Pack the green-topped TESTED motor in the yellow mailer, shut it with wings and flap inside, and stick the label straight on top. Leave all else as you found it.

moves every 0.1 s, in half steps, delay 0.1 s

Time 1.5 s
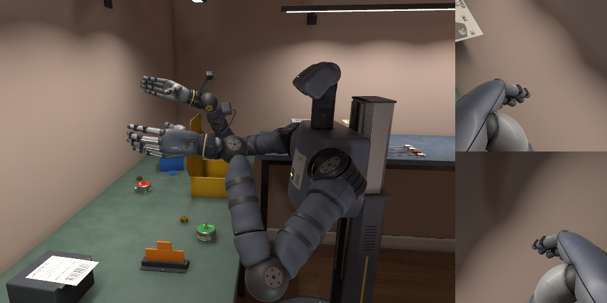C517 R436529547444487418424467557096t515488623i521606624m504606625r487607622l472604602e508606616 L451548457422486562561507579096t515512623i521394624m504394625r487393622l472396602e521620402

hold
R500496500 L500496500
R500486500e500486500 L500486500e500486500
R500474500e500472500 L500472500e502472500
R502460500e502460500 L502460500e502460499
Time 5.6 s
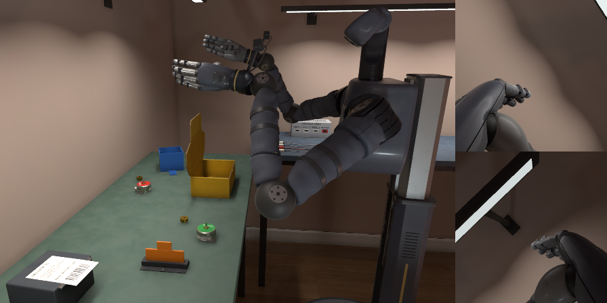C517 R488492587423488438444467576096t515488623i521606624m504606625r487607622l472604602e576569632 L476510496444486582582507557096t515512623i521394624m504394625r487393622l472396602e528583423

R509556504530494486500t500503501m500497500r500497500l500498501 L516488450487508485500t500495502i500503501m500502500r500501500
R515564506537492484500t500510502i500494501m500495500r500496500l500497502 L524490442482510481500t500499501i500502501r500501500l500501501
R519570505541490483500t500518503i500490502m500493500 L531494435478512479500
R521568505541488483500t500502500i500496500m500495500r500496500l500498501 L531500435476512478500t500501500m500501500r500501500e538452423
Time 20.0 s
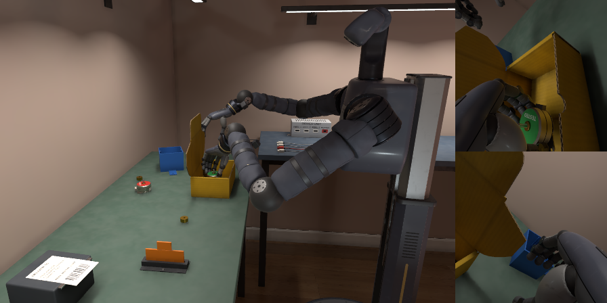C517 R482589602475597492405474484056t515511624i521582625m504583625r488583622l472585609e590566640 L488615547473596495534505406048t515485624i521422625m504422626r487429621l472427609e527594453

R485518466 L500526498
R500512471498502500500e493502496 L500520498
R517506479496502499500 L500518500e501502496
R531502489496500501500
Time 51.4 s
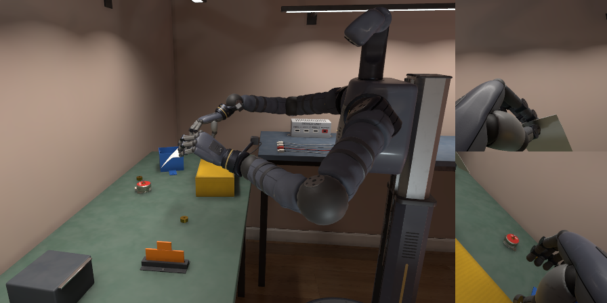C517 R474588574476594475412468465051t515514625i521580625m504581625r488581622l473583609e576561634 L470569491422527556549582529000t514458623i520449626m504445624r488451621l472451610e544571395

L545512615502498499500
L544514613502496500500e455560613
L544516613500496500500e462554620
L544518613498496500500e473550625
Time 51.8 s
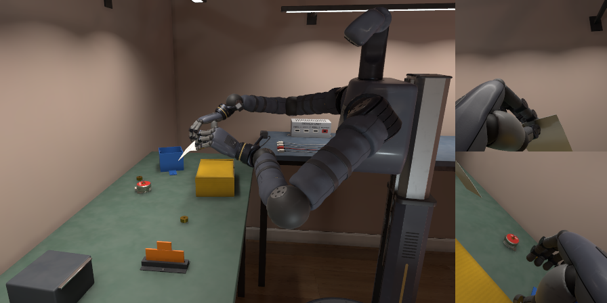C517 R474588574476594475412468465051t515514625i521580625m504581625r488581622l473583609e576561634 L480571515420526554548582532000t514458623i520449626m504445624r488451621l472451610e532585417

L542522612498494500500e485548628
L544526611497492497500e496542631
L544534611495490497500e509536631
L538546593489488495500e519530613
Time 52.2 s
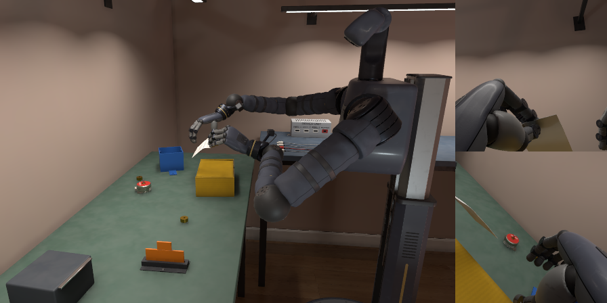C517 R474588574476594475412468465051t515514625i521580625m504581625r488581622l473583609e576561634 L489576539418528549547582533000t514458623i520449626m504445624r488451621l472451610e529595444

L530556566485486494500e523526585
L519560535488490497500e524522549
L510560511495494503500e521518517
L508554500499498506500e516516502
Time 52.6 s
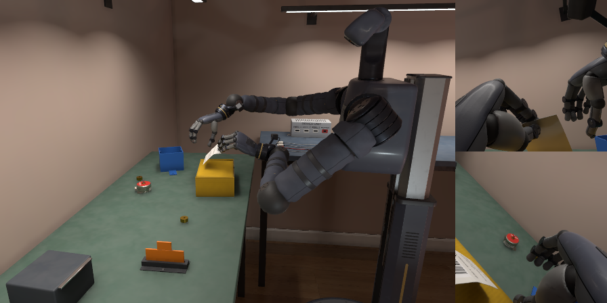C517 R474588574476594475412468465051t515514625i521580625m504581625r488581622l473583609e576561634 L495587554414534539547583530000t514458623i520449626m504445624r488451621l472451610e534601463

L509548498501498506500e515516499
L510538500
L512532501499498504500
L513526499499498506500
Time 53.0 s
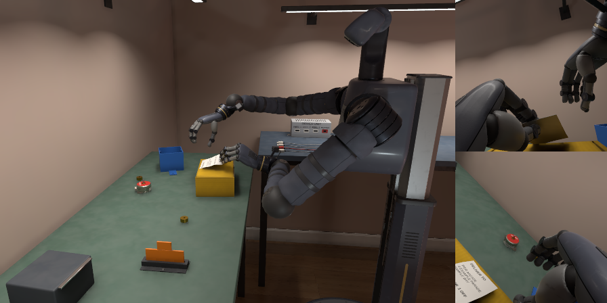C517 R474588574476594475412468465051t515514625i521580625m504581625r488581622l473583609e576561634 L497598554412530537543585531000t514458623i520449626m504445624r488451621l472451610e537604464

L513520499
L510512500501500502500
hold
Li500512495m500503499r500502499
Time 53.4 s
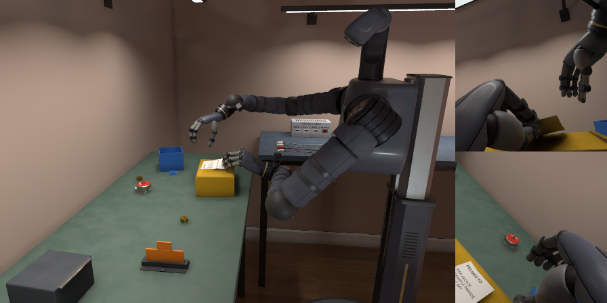C517 R474588574476594475412468465051t515514625i521580625m504581625r488581622l473583609e576561634 L500602554411527537539586531000t514458623i520449626m504445624r488450621l472451610e539606465

hold
R500500498
R499514471e488504491 L500496498
R493536433e470514477 L499488498
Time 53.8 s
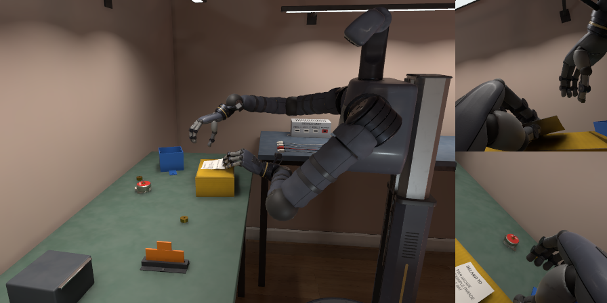C517 R474588574476594475412468465051t515514625i521580625m504581625r488581622l473583609e576561634 L500602554411527537539586531000t514459623i520449626m503445625r488450621l472451610e539606465

R490550409e459526464 L497488495500490500500
R491550407e460532460 L497494495500480500500e527518527
R495534435e472524469 L500500498500482500500
R500514473
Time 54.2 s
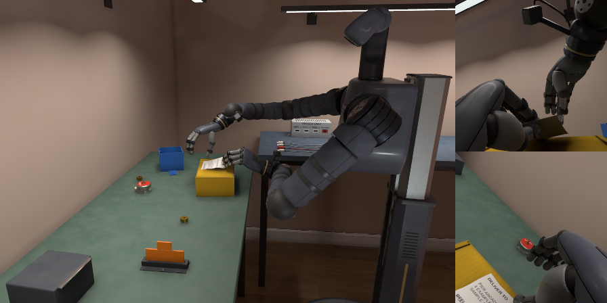C517 R472597558476594475412468465051t515514625i521580625m504581625r488581622l473583609e569566627 L499600553409527530537586534000t514459623i520449626m503445625r488452621l472451610e541607467

hold
R500500500
L500500500500498500500
hold
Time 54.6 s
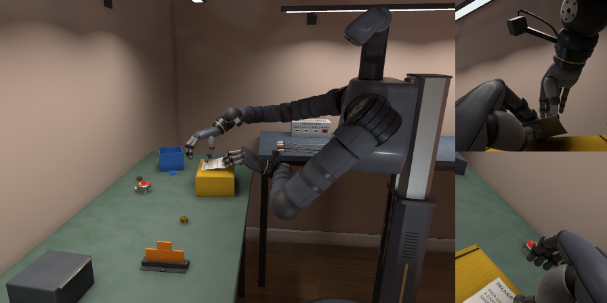C517 R472599554476594475412468465051t515514625i521580625m504581625r488581622l473583609e567567626 L499600553408527527536586535000t514459623i520449626m503445625r488452621l472451610e543608469

R500504498 L500500500
R500518490
R500530484 L498502500
R499532487
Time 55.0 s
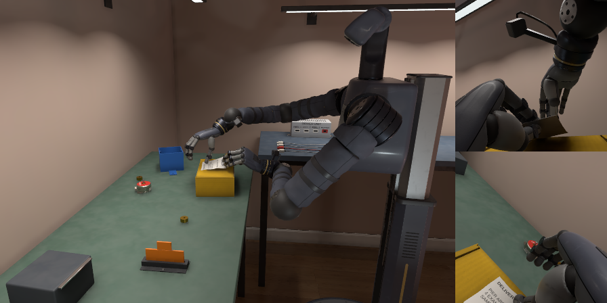C517 R472600553476594475412468465051t515514625i521580625m504581625r488581622l473583609e567568625 L499600553407527526535586535000t514459623i520449626m503445625r488452621l472451610e543608469

R501526496 L498502500t502493498i500507498m500503499
R500528500t501498500 Lt501498499i500501499m500501499
Lt501501500i500498501m500500499r500499500l500499500
Rt500494500 Lt501502499i500496500m500498499r500497500l500497500
